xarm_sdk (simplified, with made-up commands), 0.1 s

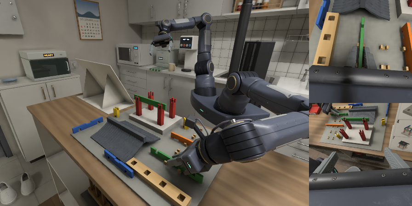R 411 -108 1202, 29 70 -66, 83 -53 -19, 110. L 482 488 919, 46 -57 -69, -77 -64 1, 16. Base. Camera 610 846 1269, -16 -91 -38, -99 17 1
right.set_servo_cartesian([410.6, -107.8, 1201.7, -163.7, -46.9, 45.5])
right.set_gripper_position(850)
left.set_servo_cartesian([482.4, 487.8, 918.6, 179.4, -46.8, -50.1])
left.set_gripper_position(127)
base.move(0.0, 0.0, 0.0)

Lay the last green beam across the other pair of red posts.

right.set_servo_cartesian([410.7, -107.8, 1201.7, -163.7, -47.0, 45.5])
left.set_servo_cartesian([482.5, 487.8, 918.4, 179.4, -46.8, -50.1])
left.set_gripper_position(0)
base.move(0.0, 0.1, 0.0)
